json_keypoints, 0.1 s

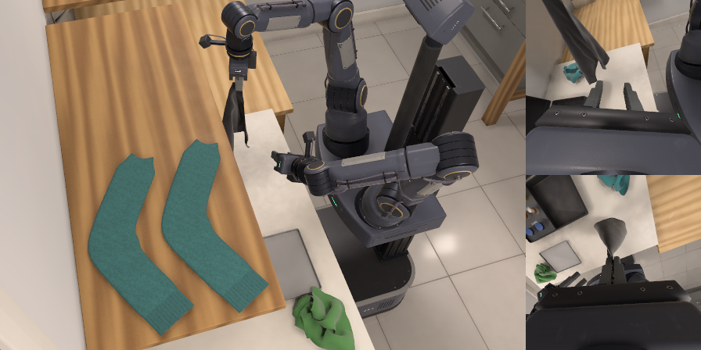R 437 -145 390, 0 -1 -100, -32 -95 0, 2. L 361 26 258, 12 -81 -58, -93 10 -34, 38. Base. Camera 724 866 1466, -20 -54 -82, -95 30 3
{"right": {"points": [437.0, -144.6, 510.3, 440.9, -134.8, 390.2, 434.0, -155.6, 390.3]}, "left": {"points": [346.7, 123.1, 327.0, 334.1, 29.0, 248.0, 388.4, 23.1, 267.8]}, "base": [0.0, 0.0, 0.000]}

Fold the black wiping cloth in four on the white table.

{"right": {"points": [436.9, -144.4, 510.4, 440.5, -135.4, 390.4, 434.2, -154.5, 390.4]}, "left": {"points": [364.8, 106.2, 299.8, 342.4, 8.7, 227.5, 398.2, 2.2, 242.3]}}
